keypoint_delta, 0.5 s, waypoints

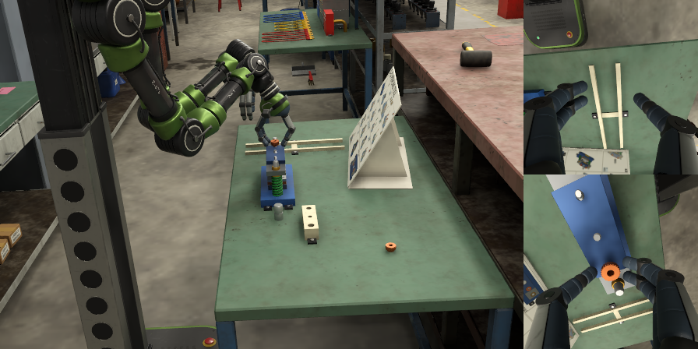R -4 684 1745, -5 100 1, -96 -6 27, 36, tips 0 -28 145, 12 25 146, -12 25 146. L -86 681 2032, 0 100 0, 18 0 98, 65, tips 0 42 145, 12 -40 146, -12 -40 146. Base. Camera 822, -3 41 91, 100 6 0

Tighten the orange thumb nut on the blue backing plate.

R494499502515499494489499501t500493500i500508500m500508500 L500500500501500504499500495t500500500i500500500m500500500 B500500500
